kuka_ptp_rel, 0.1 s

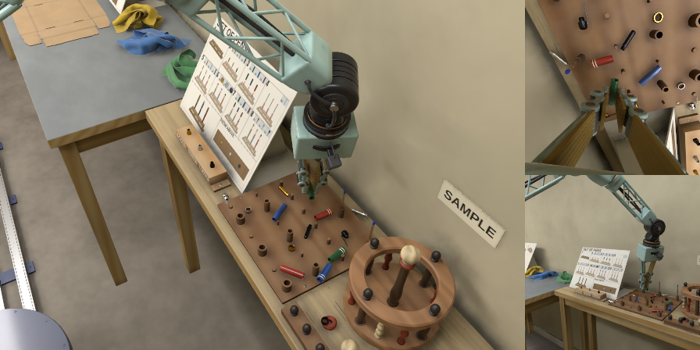R joints 22 55 77 18 50 -99, 928 -283 70, 8 22 -97, -91 42 2, 13. Torso joints 144. Camera 453 -895 869, 35 61 -71, 87 -49 0

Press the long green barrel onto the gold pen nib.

PTP_REL {A1 -1.03, A2 -0.64, A3 -0.53, A4 -5.43, A5 4.18, A6 3.15}
GRIP(0.4)
